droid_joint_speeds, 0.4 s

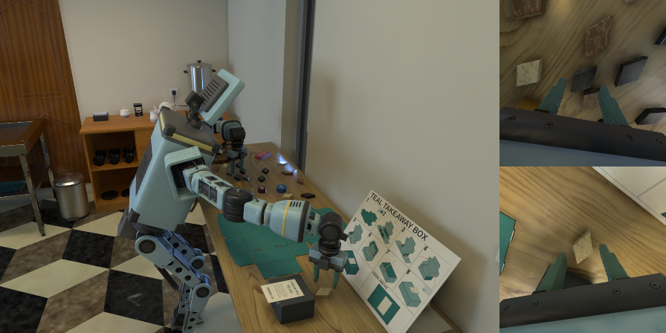R joints 127 76 -107 45 -83 87 104, 419 -753 55, 0 0 -100, 71 -71 0, 52. L joints 105 51 -79 136 88 -97 24, 351 194 53, -1 1 -100, 86 50 0, 52. Torso joints 412. Base. Camera -75 -1609 880, 24 88 -40, 96 -27 0

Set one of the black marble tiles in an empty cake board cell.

[0.00, 0.00, 0.00, 0.00, 0.00, 0.00, 0.00, 0.53, -0.10, 0.01, -0.07, -0.01, -0.15, 0.06, -0.02, 0.52, 0.000, 0.000, 0.000, 0.000]
